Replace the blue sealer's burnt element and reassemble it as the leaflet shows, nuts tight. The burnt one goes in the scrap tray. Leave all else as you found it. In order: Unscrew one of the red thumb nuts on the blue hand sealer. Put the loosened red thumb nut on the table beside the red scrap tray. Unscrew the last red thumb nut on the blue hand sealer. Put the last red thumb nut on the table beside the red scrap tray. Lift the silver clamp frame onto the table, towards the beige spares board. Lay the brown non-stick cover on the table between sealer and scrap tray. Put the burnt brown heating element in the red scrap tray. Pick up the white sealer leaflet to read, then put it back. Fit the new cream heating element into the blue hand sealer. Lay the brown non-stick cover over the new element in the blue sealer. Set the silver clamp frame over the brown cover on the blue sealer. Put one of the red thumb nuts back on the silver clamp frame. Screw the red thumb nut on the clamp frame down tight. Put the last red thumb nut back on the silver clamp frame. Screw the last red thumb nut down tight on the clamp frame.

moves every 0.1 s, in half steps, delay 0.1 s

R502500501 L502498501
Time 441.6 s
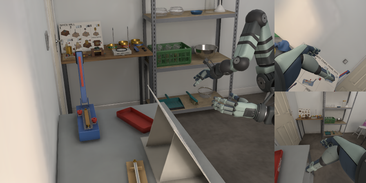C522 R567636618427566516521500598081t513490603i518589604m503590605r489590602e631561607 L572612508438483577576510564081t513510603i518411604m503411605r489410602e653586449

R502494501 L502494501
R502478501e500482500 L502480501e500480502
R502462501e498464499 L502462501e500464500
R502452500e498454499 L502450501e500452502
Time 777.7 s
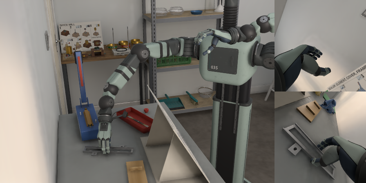C522 R460684545500600500490500400036t513512605i520561606m505561605r492534555e499595612 L558576548427564477561577521049t512492604i517430605m504430605r489429602e676551549

Ri499493499m500492498r500500498
Rr500500498
Rr500500498
Rr500500498
R502496501
R502494501t501515498r500500498
R502490501
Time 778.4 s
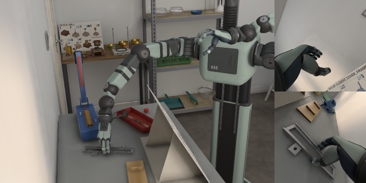C522 R460684545500600500490500400035t513512605i520560606m506560605r492534550e499595612 L558576548427564477561577521049t512492604i517430605m504430605r489429602e676551549

R502486501
R502482501r500501498
R503480503
R502476501
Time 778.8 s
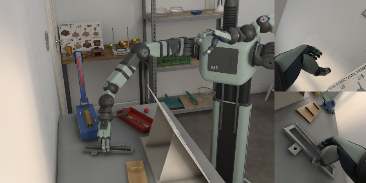C522 R460682545500600500490500400035t513512605i520560606m506560605r492534548e499593612 L557576548427564477561577521049t512492604i517430605m504430605r489429602e676551549

R502476501
R502480501r500501500
hold
R502494501
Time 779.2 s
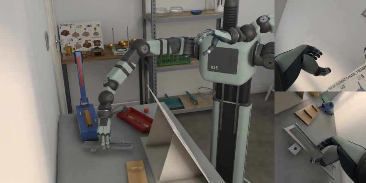C522 R460678545500600500490500400035t513512605i520560606m506560605r492535547e499590613 L558576548427564477560577521049t512492604i517430605m504430605r489429602e676551549

hold
hold
R502454501498516500500
R503412503498532500500
R498390511500540502500
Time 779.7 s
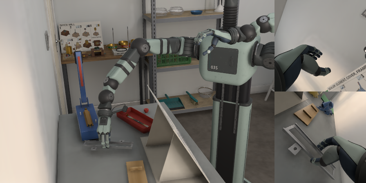C522 R460675545500600500486500401035t513512605i520560606m506560605r492536547e500586613 L557576548427564477561577521049t512492604i517430605m504430605r489429602e676551549

R492400525502544500500
R476422547500546500500
R460450571500546500500e504448542
R451476588500542500500e493468547
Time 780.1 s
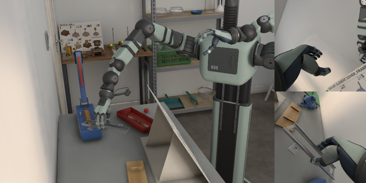C522 R458655550499600500456499410035t513512605i520560606m506560605r492536547e505566617 L558576548427564477560577521049t512492604i517430605m504430605r489429602e676551549

R450492592500538500500e489480542
R450498592500538500500e488488538
R450498590502538500500
R452498592502536500500
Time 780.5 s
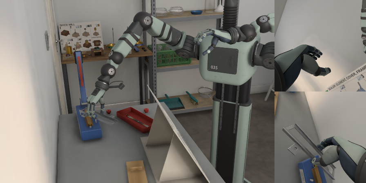C522 R447652569499600500431499427035t513512605i520560606m506560605r492536547e504560627 L557576548427564477561577521049t512492604i517430605m504430605r489429602e676551549

R452498590500536500500
R452500592500538500500
R454508589500540500500
R461532571500540500500
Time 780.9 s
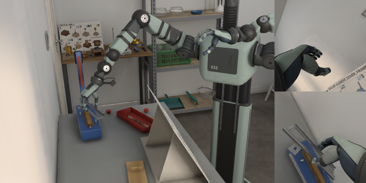C522 R436652588500600500414500449035t513512605i520560606m506560605r492536547e501559635 L557576548427564477561577521049t512492604i517430605m504430605r489429602e676551549

R473554550500540500500
R488554528500526500500
R498534509
R504514501
